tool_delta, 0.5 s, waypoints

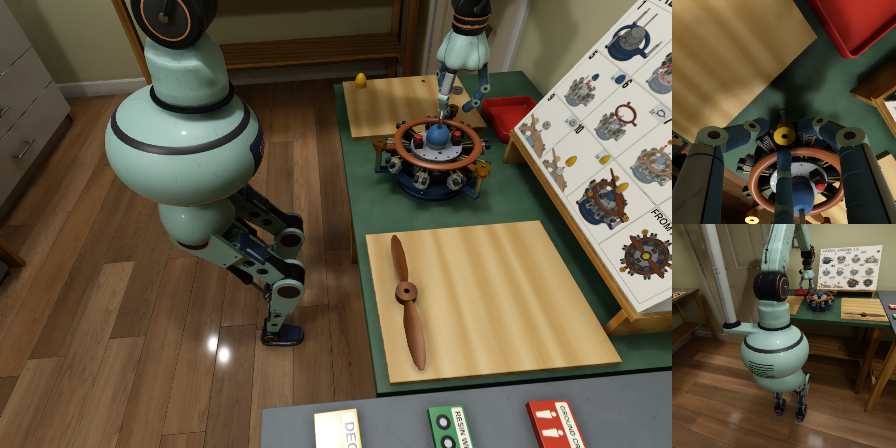R 225 433 716, 0 100 0, 38 0 -93, 40, tips 0 -28 146, 24 14 147, -24 14 146. Base. Camera 1342, -3 74 67, 100 4 0

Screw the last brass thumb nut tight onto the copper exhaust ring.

R500501500500500365499t500500500i500500500m500500500 B500500500
